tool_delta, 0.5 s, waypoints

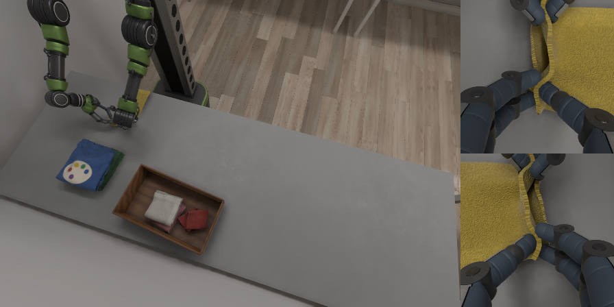R -630 1009 554, 48 84 -26, -28 -14 -95, 0, tips 0 -8 147, 12 6 147, -12 7 148. L -546 1009 528, -54 84 4, 28 14 95, 0, tips 0 8 147, 12 -5 147, -12 -6 148. Base. Camera 1835, 1 94 34, 100 -1 0

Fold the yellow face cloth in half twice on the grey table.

R517508473487500492500t500516493i500489495m500487494 L517492472512500508501t500484493i500511495m500511495 B501500500
